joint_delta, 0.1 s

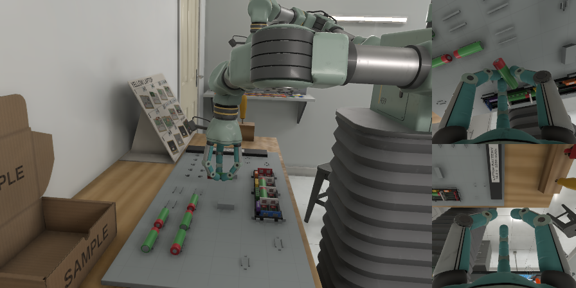R joints 133 63 -115 103 -112 123 -65, 426 -386 290, 0 0 -100, -49 -87 0, 28, tips 0 -22 147, 20 11 147, -19 11 147. L joints 93 18 -103 95 -118 92 -30, 509 46 71, 5 0 -100, 19 -98 1, 14, tips 0 20 147, 8 -9 143, -9 -9 143. Torso joints 389. Base. Camera 450 828 376, 9 -96 -27, -99 -10 3

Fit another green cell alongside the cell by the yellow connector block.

R500500500500500500500499t500500500i499500499m500500500 L521481474577505467331486t500489496i497506498m503506498 B500500500
